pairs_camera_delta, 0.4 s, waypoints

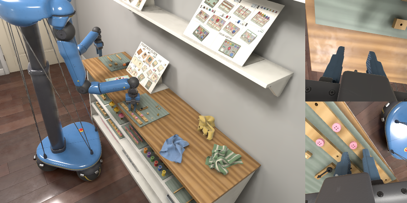R -145 52 1541, -10 78 62, -98 2 -19, 26. L -500 -447 2051, -5 75 66, 55 58 -61, 44. Base. Camera 1862, 10 -78 -61

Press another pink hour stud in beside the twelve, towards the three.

R: position x=+6 y=+8 z=-8 rotation rx=-0.7 ry=+1.6 rz=+1.0 | L: position x=+0 y=+0 z=+0 | base forward=+0 left=+0 turn_left=+0.0
